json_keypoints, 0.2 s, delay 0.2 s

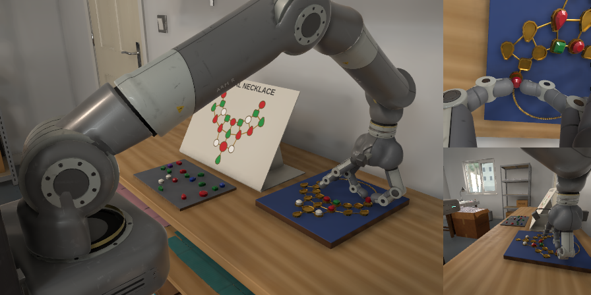R 740 -79 836, 0 7 -100, -6 100 7, 8, tips 0 -18 158, 30 114 165, 0 14 160, -30 115 165. Camera -102 -517 1324, 60 71 -36, 76 -65 -3
{"arm": {"points": [740.8, -87.9, 956.1, 741.1, -93.2, 835.3, 739.5, -64.9, 837.4], "thumb": [0.0, -17.7, 157.9], "index": [30.3, 114.4, 165.3], "middle": [0.0, 14.0, 159.9], "ring": [-30.3, 114.7, 165.0]}}

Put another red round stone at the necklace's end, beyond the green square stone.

{"arm": {"points": [740.3, -87.8, 949.4, 740.5, -91.0, 828.9, 739.2, -67.0, 830.6], "thumb": [0.0, -16.7, 156.6], "index": [30.3, 114.1, 165.5], "middle": [0.0, 11.1, 158.8], "ring": [-30.3, 115.2, 164.7]}}
